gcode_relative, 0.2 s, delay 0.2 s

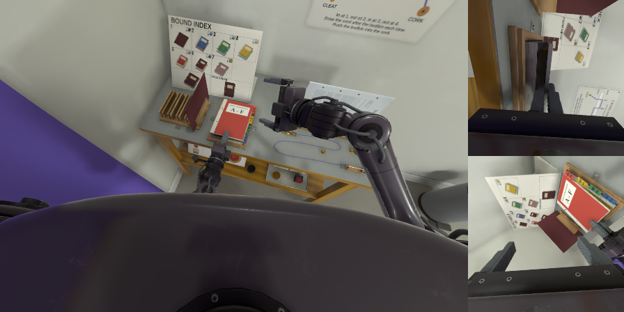R 502 -65 280, 67 56 -50, -60 0 -80, 110. L 515 67 48, 98 -21 -7, 7 -1 100, 5. Base. Camera 114 4 706, 42 3 -91, 8 -100 0

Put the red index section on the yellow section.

T2 G91 G1 X-0.9 Y0.2 Z-0.2 A0.0 B0.0 C0.0 S20.3
